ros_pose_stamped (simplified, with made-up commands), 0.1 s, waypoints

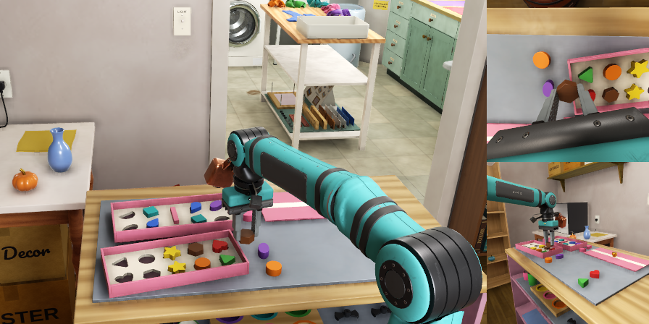R 613 252 95, 0 -1 -100, -37 93 -1, 35. Base. Camera -560 338 852, 90 -5 -44, -4 -100 4
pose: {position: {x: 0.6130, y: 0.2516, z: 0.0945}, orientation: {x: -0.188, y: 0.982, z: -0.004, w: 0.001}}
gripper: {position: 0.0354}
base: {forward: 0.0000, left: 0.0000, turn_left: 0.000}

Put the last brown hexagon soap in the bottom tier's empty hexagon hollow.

pose: {position: {x: 0.5841, y: 0.3412, z: 0.0942}, orientation: {x: -0.128, y: 0.992, z: 0.001, w: 0.000}}
gripper: {position: 0.0257}
base: {forward: -0.0002, left: -0.0001, turn_left: 0.000}
